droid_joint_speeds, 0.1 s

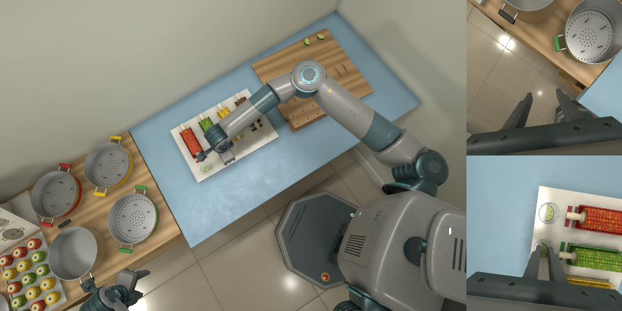R joints 98 17 -104 83 -81 79 5, 667 -53 41, 0 0 -100, 85 -52 0, 18. L joints 88 53 -71 71 -98 106 31, 680 502 140, 0 1 -100, 24 -97 0, 62. Torso joints 616. Base. Camera 443 135 1086, 18 -19 -96, -88 -48 -7

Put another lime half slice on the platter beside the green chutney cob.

[-0.02, -0.01, 0.00, -0.01, -0.01, -0.01, 0.01, 0.88, 0.00, 0.00, 0.00, 0.00, 0.00, 0.00, 0.00, 0.51, 0.000, 0.000, 0.000, 0.00]
